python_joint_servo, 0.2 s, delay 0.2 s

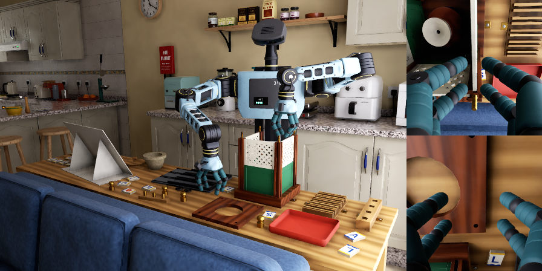R joints 81 32 -102 72 -92 73 -26, 547 -190 77, -2 0 -100, -39 -92 0, 57, tips 19 -36 131, 19 36 131, -19 37 131, -19 -36 131. L joints 113 33 -104 108 109 -82 -41, 421 79 280, -1 -3 -100, 38 93 -3, 15, tips 18 16 131, 19 -16 131, -19 -16 131, -19 16 131. Torso joints 717. Base. Camera 1811 119 556, -95 -25 -20, -25 97 -2
right.servo_j([1.411, 0.562, -1.774, 1.259, -1.598, 1.267, -0.460])
right.gripper.move(0.057)
right.move_thumb(0.019, -0.036, 0.131)
right.move_index(0.019, 0.036, 0.131)
right.move_middle(-0.019, 0.037, 0.131)
right.move_ring(-0.019, -0.036, 0.131)
left.servo_j([1.975, 0.583, -1.820, 1.893, 1.898, -1.424, -0.711])
left.gripper.move(0.015)
left.move_thumb(0.018, 0.016, 0.131)
left.move_index(0.019, -0.016, 0.131)
left.move_middle(-0.019, -0.016, 0.131)
left.move_ring(-0.019, 0.016, 0.131)
torso.move(0.717)
base.move(0.000, 0.000, 0.000)

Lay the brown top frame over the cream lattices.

right.servo_j([1.397, 0.544, -1.780, 1.238, -1.619, 1.239, -0.483])
right.move_thumb(0.019, -0.037, 0.131)
right.move_index(0.019, 0.037, 0.131)
right.move_ring(-0.019, -0.037, 0.131)
left.servo_j([1.974, 0.583, -1.820, 1.892, 1.898, -1.424, -0.713])
left.move_ring(-0.019, 0.015, 0.131)
